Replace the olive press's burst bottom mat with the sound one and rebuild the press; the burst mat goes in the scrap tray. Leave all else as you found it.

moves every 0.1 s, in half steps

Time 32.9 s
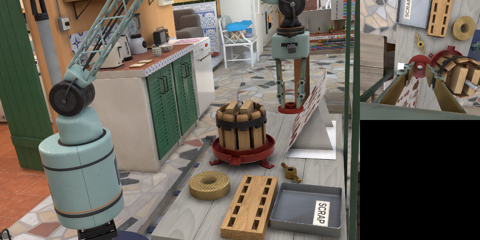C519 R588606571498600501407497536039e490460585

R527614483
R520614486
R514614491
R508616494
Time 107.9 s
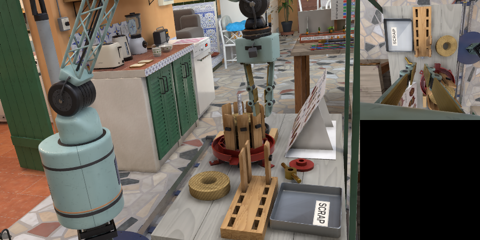C519 R555596546501600499416502554028e464443574

R504470622503544501500
R501494625504546503500
R500518617504542503500
R502542603504536500500
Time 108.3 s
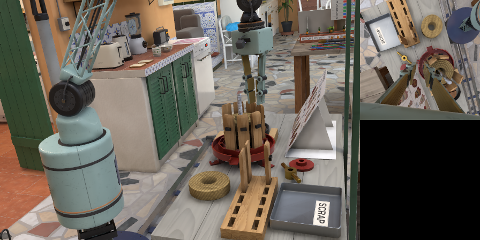C519 R555596572500600498438502578028e462440588

R502558574504526500500
R500568542504514500500
R501572517504506500500
R500570504
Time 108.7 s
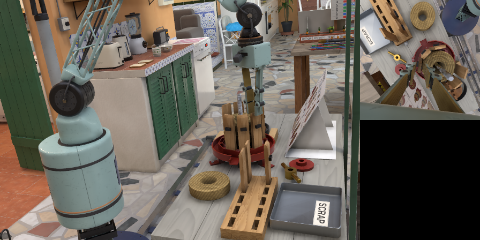C519 R555611580500600499446501584028e469444592

R502558499
R498540501502500499472
R498518501
hold
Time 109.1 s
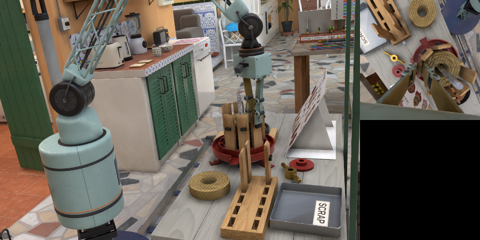C519 R555618580500600500446500584014e475448591

hold
hold
hold
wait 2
R500476500
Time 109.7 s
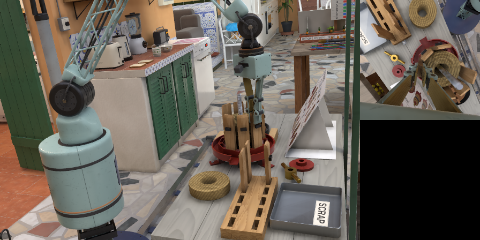C519 R555617580500600500446500584011e475447591

R502452499
R504448494
R509460482
R516456459503498501500
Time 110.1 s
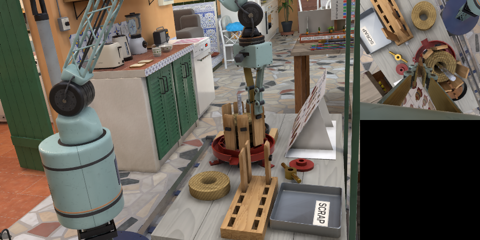C519 R557607577500600500446500584011e469444590

R525442435502494499500
R524428420504490498500
R517420415504486498500
R508416413504484498500
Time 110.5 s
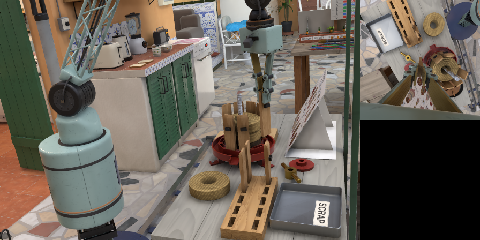C519 R561590560501600504438498579011e465442582

R501418413504482498500
R495422410504478498500
R491426405506474499500
R483436402507472501500
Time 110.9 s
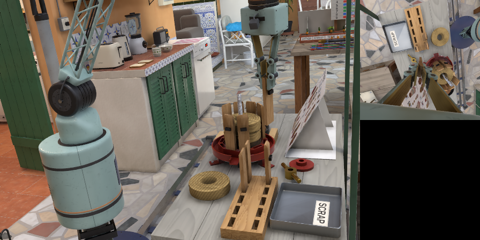C519 R560573540501600509425495566011e459440573

R479452399507470501500
R477480409507470501500
R476510421507472501500
R477546431505476502500
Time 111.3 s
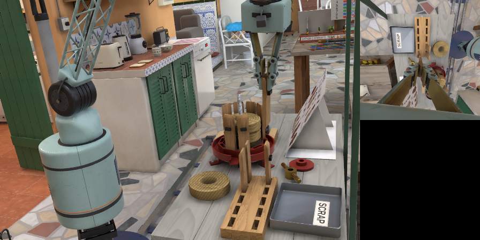C519 R555570521498599516412491547011e459443561

R479576441504478503500
R483600455503484501500
R487614468501488502500
R492618477500492500500
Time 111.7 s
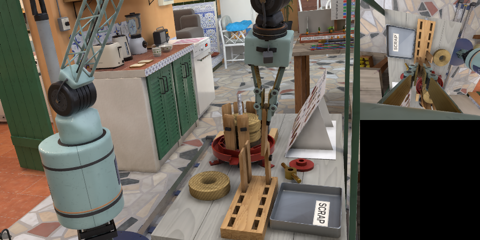C519 R552593511494598520408487536011e467452550

R494620487498494501500
R495610494
R499594498
R500568500496500497500
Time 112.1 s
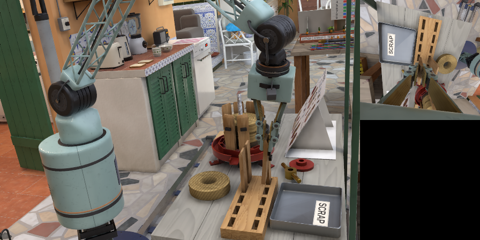C519 R551616510493598520407487534011e476461544

R498546501
R498520501
hold
R501498502500500500500
